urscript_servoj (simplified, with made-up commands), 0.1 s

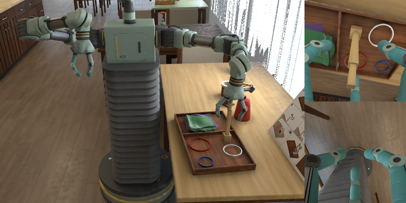R joints 116 45 -84 123 -117 120 -6, 423 -190 340, 25 0 -97, -70 -70 -18, 38, tips 0 -27 147, 23 13 146, -23 13 147. L joints 93 61 -92 76 -120 110 25, 523 457 164, -1 -9 -100, 71 70 -7, 88, tips 0 52 147, 45 -26 147, -45 -26 147. Torso joints 361. Base. Camera 1732 88 883, -88 1 -47, 3 100 -2
right: servoj([2.0238, 0.7913, -1.4737, 2.1418, -2.0334, 2.0870, -0.1062])
right: rq_move(188)
right: set_thumb([0.000, -0.027, 0.147])
right: set_index([0.023, 0.013, 0.146])
right: set_middle([-0.023, 0.013, 0.147])
left: servoj([1.6246, 1.0581, -1.6004, 1.3231, -2.0868, 1.9255, 0.4288])
left: rq_move(97)
left: set_thumb([0.000, 0.052, 0.147])
left: set_index([0.045, -0.026, 0.147])
left: set_middle([-0.045, -0.026, 0.147])
set_torso([0.361])
set_base([0.000, 0.000, 0.0000])

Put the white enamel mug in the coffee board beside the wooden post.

right: rq_move(187)
right: set_index([0.023, 0.013, 0.147])
right: set_middle([-0.024, 0.014, 0.147])
left: servoj([1.6964, 1.0517, -1.6188, 1.3136, -2.1022, 1.9996, 0.3915])
left: rq_move(96)
set_base([0.000, 0.000, -0.0001])
